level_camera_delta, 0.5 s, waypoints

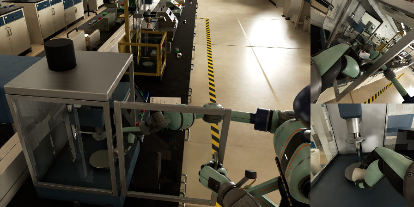R -162 776 921, -45 73 -51, -88 -24 42, 33, tips 15 20 124, 21 68 125, 4 68 125, -12 65 122. L 201 614 659, 37 32 87, 92 -1 -39, 0, tips 15 -44 122, 21 -49 125, 5 -46 123, -11 -48 119. Camera 917, 0 51 86, 100 0 0

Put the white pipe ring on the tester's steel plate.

R444501495501514506485t499521495i500489497m500494498r501496499 L502500500500500500500t508466479i496529483m500508495r500503499
